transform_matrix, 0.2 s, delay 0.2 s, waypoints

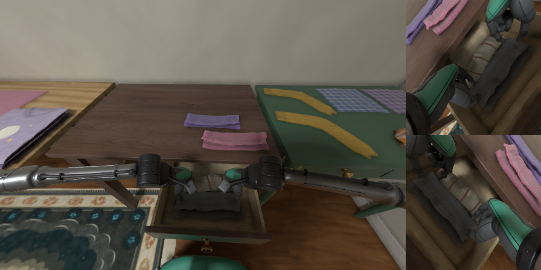R 383 -83 704, -29 0 -96, 89 36 -27, 15, tips 15 26 124, 15 67 126, 6 44 74, -10 40 66, -22 39 59. L 378 86 704, -28 0 -96, -89 38 26, 15, tips 15 -26 124, 15 -68 125, 6 -43 74, -10 -40 66, -21 -39 60. Base. Head 3 32. Camera 194 5 1196, 70 4 -72, 5 -100 -1
right matrix: -0.344 0.893 -0.291 0.383 0.933 0.359 -0.004 -0.083 0.101 -0.273 -0.957 0.704; gripper: 0.015; thumb: 0.015 0.026 0.124; index: 0.015 0.067 0.126; middle: 0.006 0.044 0.074; ring: -0.010 0.040 0.066; little: -0.022 0.039 0.059
left matrix: -0.366 -0.886 -0.284 0.378 -0.924 0.382 -0.002 0.086 0.111 0.261 -0.959 0.704; gripper: 0.015; thumb: 0.015 -0.026 0.124; index: 0.015 -0.068 0.125; middle: 0.006 -0.043 0.074; ring: -0.010 -0.040 0.066; little: -0.021 -0.039 0.060
base: 0.000 0.000 0.000
head: 0.052 0.557

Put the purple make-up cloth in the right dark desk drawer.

right matrix: -0.344 0.892 -0.293 0.380 0.934 0.358 -0.005 -0.082 0.101 -0.276 -0.956 0.750; middle: 0.006 0.044 0.075; ring: -0.010 0.040 0.065; little: -0.021 0.039 0.059
left matrix: -0.367 -0.884 -0.289 0.376 -0.923 0.384 -0.001 0.086 0.112 0.266 -0.957 0.750; gripper: 0.016; middle: 0.006 -0.043 0.075
base: -0.001 0.001 0.000
head: 0.049 0.559
